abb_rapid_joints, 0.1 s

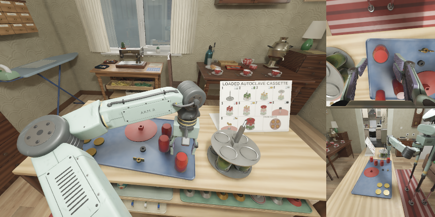R joints -58 103 71 126 -112 -97 -66, 581 -48 130, 0 0 -100, 10 100 0, 68. Torso joints 610. Base. Camera 244 6 558, 82 6 -57, 7 -100 0
MoveAbsJ [-58.4,103.0,71.4,126.5,-111.6,-96.7,-66.0], vmax, fine, tool0;
g_MoveTo 68.0;
Set_torso [610.2];
Set_base [0.0,0.0,0.0];

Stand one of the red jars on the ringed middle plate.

MoveAbsJ [-58.4,102.1,72.8,127.3,-110.0,-96.0,-66.3], vmax, fine, tool0;
Set_base [0.2,-0.2,0.0];
